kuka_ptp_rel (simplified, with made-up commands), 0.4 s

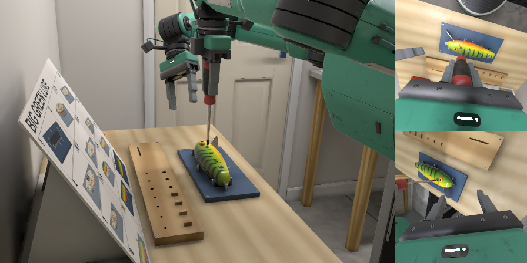R joints 102 66 -97 116 -64 68 -164, 514 -240 111, 0 50 -86, 50 -75 -44, 70. L joints 108 7 -88 96 107 -92 -87, 484 -99 181, 0 1 -100, -7 100 1, 29. Torso joints 570. Base. Camera 747 725 387, -26 -90 -34, -96 27 3

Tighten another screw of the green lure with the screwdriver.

R: PTP_REL {A1 0.08, A2 0.00, A3 0.04, A4 -0.01, A5 0.07, A6 0.09, A7 0.02}
L: PTP_REL {A1 4.44, A2 0.02, A3 -4.72, A4 0.24, A5 3.75, A6 4.69, A7 49.39}
L: GRIP(18.7)
SET_torso({t1 -0.9})
